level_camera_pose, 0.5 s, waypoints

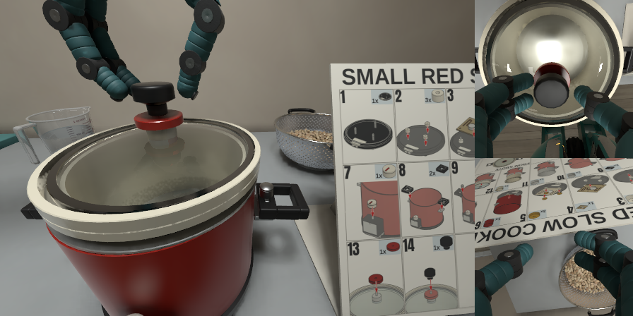R 350 -29 263, 0 100 0, -100 0 4, 40, tips 0 -29 146, 12 28 147, -12 28 146. L -73 17 175, 0 100 -1, 100 0 -6, 40, tips 0 29 146, 12 -28 146, -12 -28 147. Base. Head -4 29. Camera 272, 0 48 88, 100 0 0
R587493316500600500400500504040t500500500i500500500m500500500 L482504294500600499600500494040t500500500i500500500m500500500 B500500500 E500500

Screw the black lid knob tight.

Rt500500499 L481504294499600499543501590040
